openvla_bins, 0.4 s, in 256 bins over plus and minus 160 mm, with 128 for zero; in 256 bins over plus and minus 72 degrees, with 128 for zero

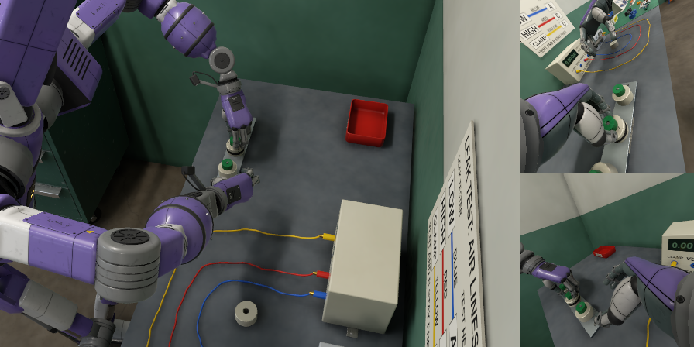R -71 11 1291, -19 -17 97, 97 -19 16, 57, tips 15 11 124, 24 83 126, 6 83 125, -10 40 67. L -69 -94 1477, 0 64 77, -43 -69 58, 25, tips 16 -26 124, 23 -66 126, 5 -65 126, -10 -43 56. Base. Camera 1937, 0 -64 -77

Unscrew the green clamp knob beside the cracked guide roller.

128 128 128 128 128 128 154 128 128 128 128 128 128 128 128 128 128 128 128 128 128 128 128 182 191 99 128 133 128 128 123 128 128 122 128 128 130 133 128 128 128
